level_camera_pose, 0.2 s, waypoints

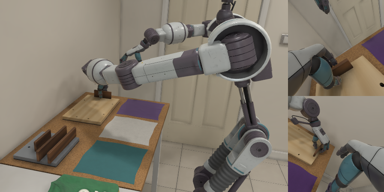R -54 478 1733, -1 100 -1, -98 0 22, 119, tips 21 -14 152, 30 130 154, 6 130 155. L -243 648 1660, 2 100 10, -23 10 -97, 28, tips 21 -34 153, 30 -82 155, 6 -82 154. Base. Camera 697, 2 36 93, 100 -6 0
R486620683499600499402500522119t500500500i500500500m500500500 L439662665502600510477510403028t500500500i500500500m500500500 B500500500

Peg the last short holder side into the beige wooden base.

L439661665502600510477510403028
